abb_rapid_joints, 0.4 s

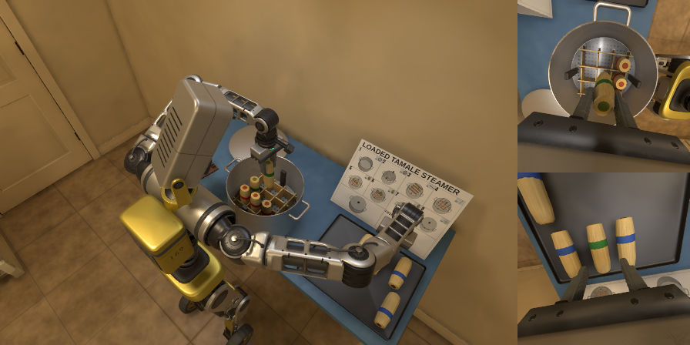R joints 104 65 -122 64 -74 76 -8, 468 -517 114, 0 3 -100, -6 100 3, 58. L joints 117 6 -93 93 117 -85 -10, 356 -62 291, 0 -5 -100, -99 10 0, 36. Torso joints 472. Base. Camera -181 -513 1109, 47 43 -77, 66 -75 -2
T_ROB_R: MoveAbsJ [104.0,64.7,-122.0,64.2,-74.0,75.8,-8.1], vmax, fine, tool0;
T_ROB_R: g_MoveTo 57.7;
T_ROB_L: MoveAbsJ [116.8,6.2,-93.4,93.1,116.9,-85.4,-10.2], vmax, fine, tool0;
T_ROB_L: g_MoveTo 35.6;
Set_torso [472.0];
Set_base [0.0,0.0,0.0];

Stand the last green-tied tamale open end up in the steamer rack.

T_ROB_R: MoveAbsJ [98.6,62.8,-122.8,61.2,-73.5,70.0,-7.1], vmax, fine, tool0;
T_ROB_L: MoveAbsJ [117.9,6.8,-94.7,94.2,117.5,-86.9,-4.4], vmax, fine, tool0;
T_ROB_L: g_MoveTo 31.9;
